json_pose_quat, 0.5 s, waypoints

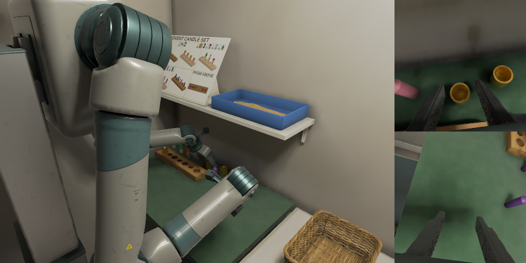R 336 -213 97, 18 47 -87, 98 1 21, 59. L 636 118 34, 57 1 -82, 2 -100 0, 58. Base. Camera -149 -649 705, 61 68 -41, 74 -67 0
{"right": {"position": [0.336, -0.213, 0.097], "rotation": [0.099, -0.663, -0.702, -0.240], "gripper": 0.059}, "left": {"position": [0.636, 0.118, 0.034], "rotation": [0.004, -0.954, -0.007, -0.300], "gripper": 0.058}, "base": [0.000, 0.000, 0.000]}

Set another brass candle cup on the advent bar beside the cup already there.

{"right": {"rotation": [0.097, -0.663, -0.703, -0.240]}, "left": {"position": [0.635, 0.118, 0.033], "gripper": 0.024}}
